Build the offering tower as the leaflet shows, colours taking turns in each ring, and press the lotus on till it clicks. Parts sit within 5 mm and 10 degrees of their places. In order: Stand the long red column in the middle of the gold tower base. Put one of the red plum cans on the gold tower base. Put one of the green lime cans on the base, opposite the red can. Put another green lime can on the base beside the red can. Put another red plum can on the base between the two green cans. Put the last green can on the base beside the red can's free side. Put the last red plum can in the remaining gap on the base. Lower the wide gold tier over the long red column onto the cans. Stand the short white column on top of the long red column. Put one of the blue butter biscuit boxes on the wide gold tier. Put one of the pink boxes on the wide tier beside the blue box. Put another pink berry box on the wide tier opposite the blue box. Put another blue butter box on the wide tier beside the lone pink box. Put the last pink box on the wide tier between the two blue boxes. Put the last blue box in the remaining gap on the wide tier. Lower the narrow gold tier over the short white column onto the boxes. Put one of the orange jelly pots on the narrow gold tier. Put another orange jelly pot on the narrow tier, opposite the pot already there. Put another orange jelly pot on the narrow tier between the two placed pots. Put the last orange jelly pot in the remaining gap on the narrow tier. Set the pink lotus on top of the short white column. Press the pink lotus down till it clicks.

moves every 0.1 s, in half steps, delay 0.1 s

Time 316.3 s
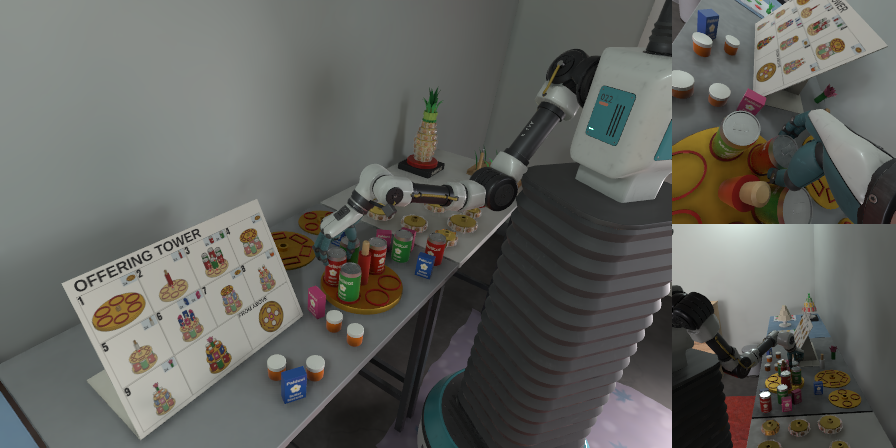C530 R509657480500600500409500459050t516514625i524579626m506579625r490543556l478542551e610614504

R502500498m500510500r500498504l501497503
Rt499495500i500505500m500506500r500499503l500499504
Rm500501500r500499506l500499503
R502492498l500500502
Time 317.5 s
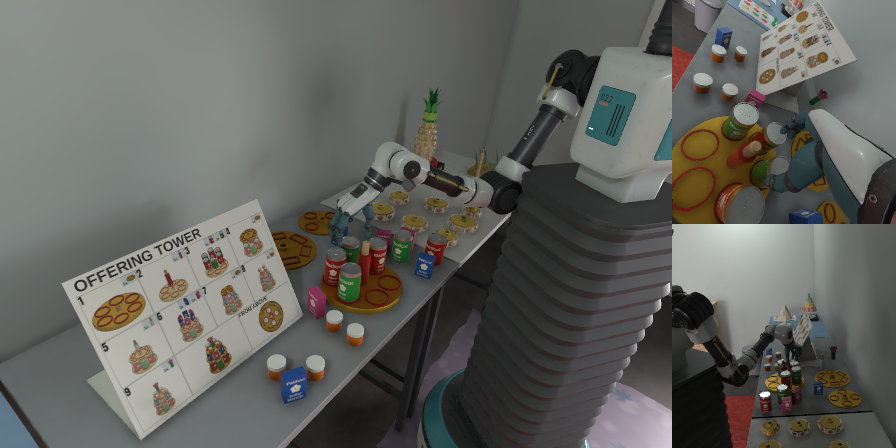C530 R523643490500600500413500451067t515505625i524588626m506588626r490540566l479540559e620621514

R598502566500484500500
R598508566500484500500
R596512567500482498500
R592516563500482498500
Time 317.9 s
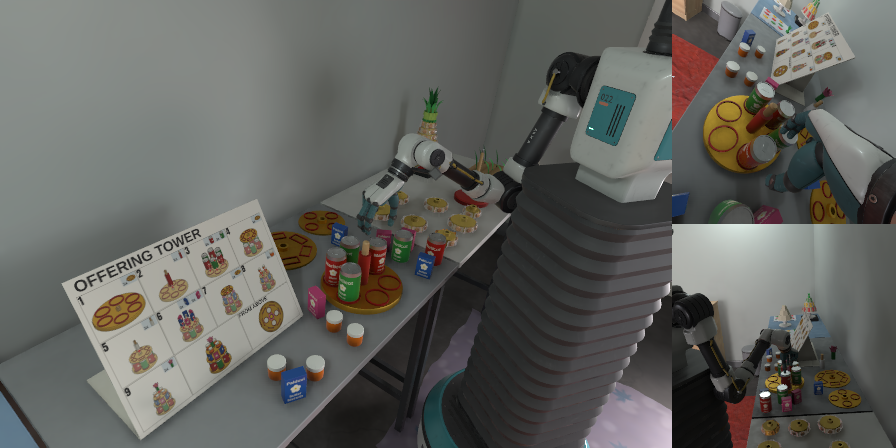C530 R541643503499600500418499442067t515505625i524588626m506588626r490540566l479539560e635626533

R587520558500484498500
R572524545500488498500
R548526529500492498500
R525522512
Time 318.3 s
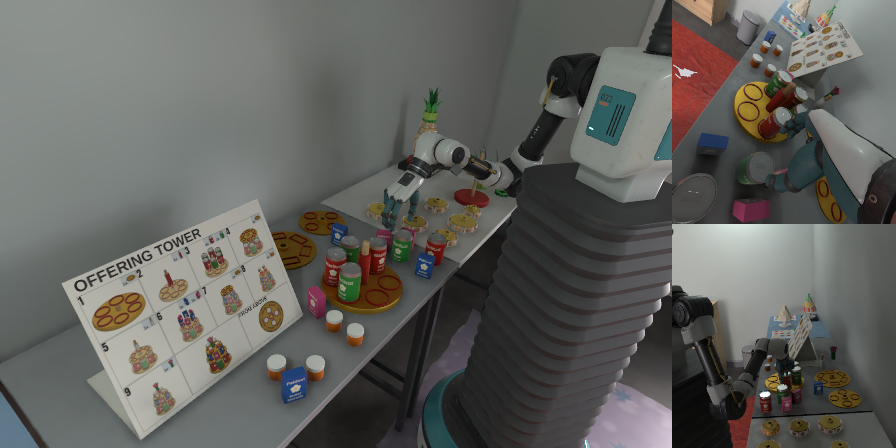C530 R556647513500600500424500434067t515505625i524588626m506588626r490540566l479539560e646622554

R510514503
hold
hold
hold
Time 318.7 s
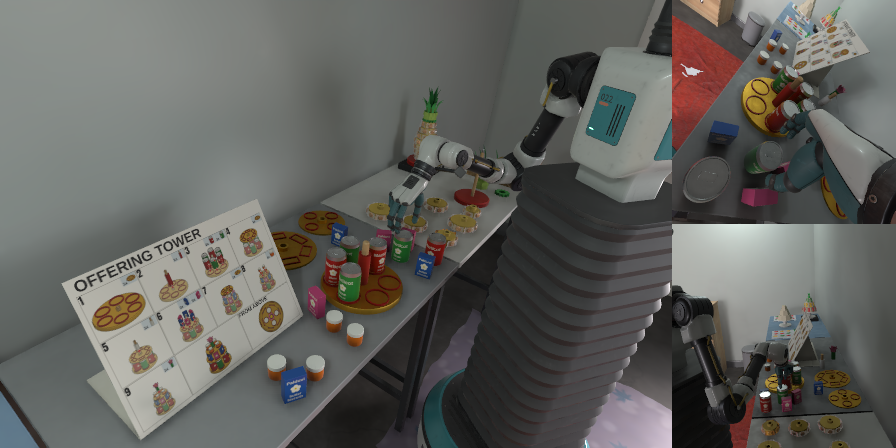C530 R558649515501600500425500434067t515505625i524588626m506588626r490540566l479539560e648621556

hold
hold
hold
R501502494
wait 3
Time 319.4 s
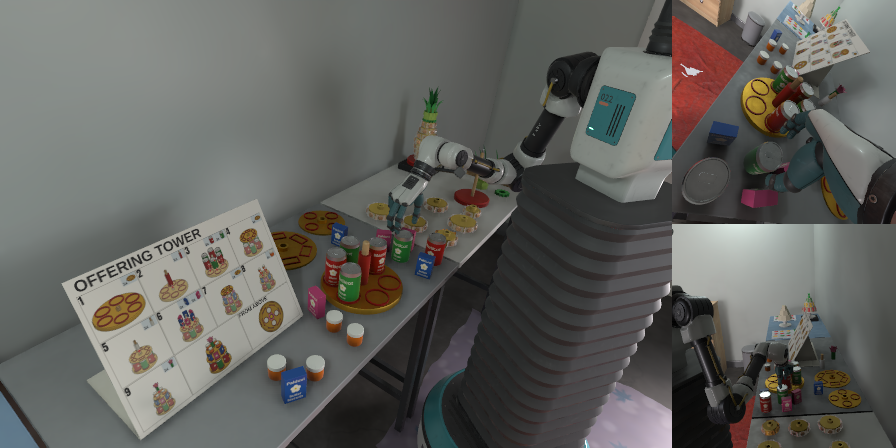C530 R557649514501600500425500434067t515505625i524588626m506588626r490540566l479539560e647622555

R502528496
R502554496
R502566496
R502556498500500502500
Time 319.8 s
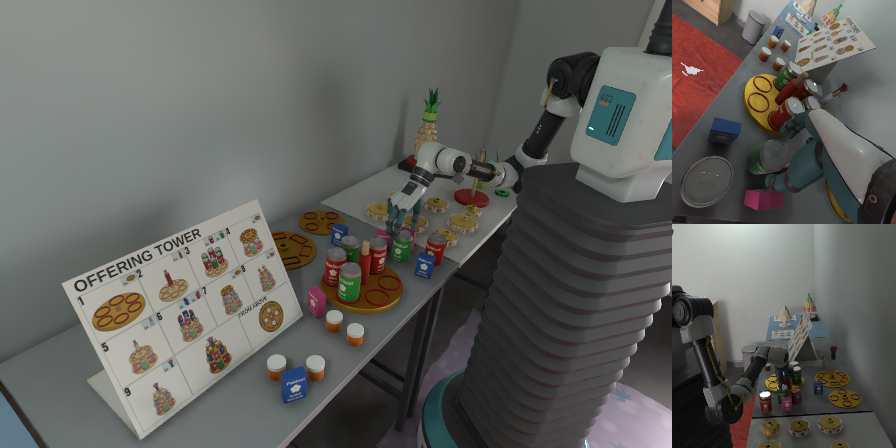C530 R557656514501600500425501434067t515505625i524588626m506588626r490540566l479539560e650623552

R502536498
hold
hold
hold
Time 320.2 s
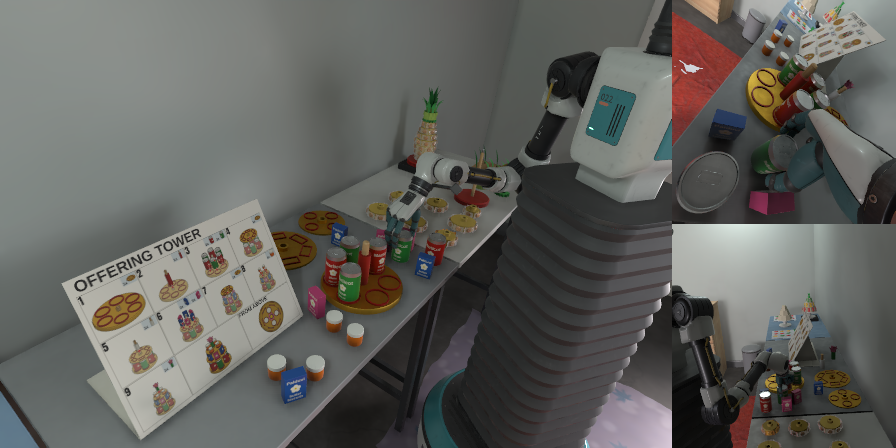C530 R557661514500600500425500434067t515505625i524588626m506588626r490540566l479539560e651623551

Rt500504500i500496500m500495500
hold
Rt500504500i500496500m500495500
Rt500504500i500496500m500495500
Rt500504500i500496500m500495500
